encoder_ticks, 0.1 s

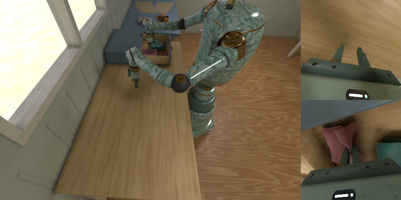R joints 44 41 -38 81 101 -108 55, 506 -300 55, -1 26 -96, 1 -96 -26, 10. L joints 73 37 -65 82 111 -120 -90, 546 250 157, 0 0 -100, -17 99 0, 40. Torso joints 354. Base. Camera 413 912 813, 4 -63 -77, -100 -8 2
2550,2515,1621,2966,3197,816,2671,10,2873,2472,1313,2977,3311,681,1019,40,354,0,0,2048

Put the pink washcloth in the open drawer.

2547,2506,1619,2946,3177,828,2654,5,2873,2470,1313,2976,3311,681,1019,40,354,0,0,2048
